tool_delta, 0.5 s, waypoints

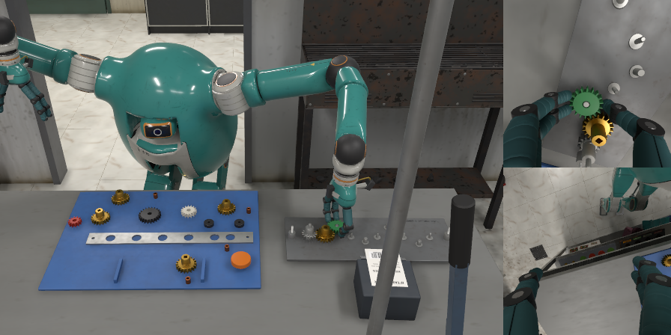R -646 692 1299, 0 100 0, 97 0 -24, 126, tips 0 -75 146, 12 74 147, -12 74 147. L 219 870 1017, -3 100 4, 27 5 -96, 42, tips 0 30 145, 12 -30 146, -12 -30 146. Base. Camera 902, 0 56 83, 100 0 0

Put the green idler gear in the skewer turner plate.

R500500500i500500500m500500500 L500500500500500500511t500507500i500496500m500496500 B500500500
